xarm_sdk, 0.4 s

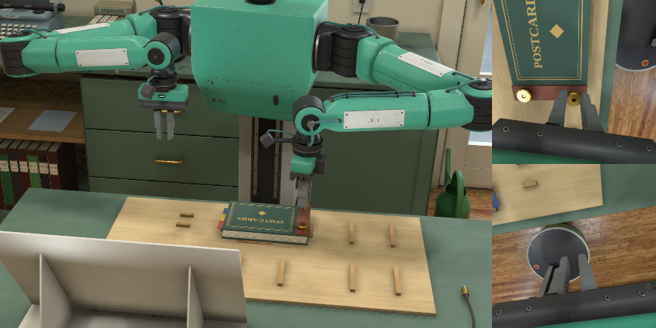R 382 -141 153, -1 0 -100, 18 -98 0, 15. L 440 219 67, -1 0 -100, -100 2 1, 21. Base. Camera 1910 500 915, -86 -24 -45, -28 96 2
right.set_servo_cartesian([381.5, -141.5, 153.5, 180.0, 0.4, 10.3])
right.set_gripper_position(117)
left.set_servo_cartesian([440.2, 219.3, 67.1, 179.7, -0.1, -91.3])
left.set_gripper_position(165)
base.move(0.0, 0.0, 0.0)

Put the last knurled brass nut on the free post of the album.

right.set_servo_cartesian([381.5, -141.3, 153.5, 180.0, 0.3, 10.3])
left.set_servo_cartesian([440.0, 219.6, 60.0, 179.8, -0.1, -91.3])
left.set_gripper_position(1)
base.move(0.1, -0.1, 0.0)
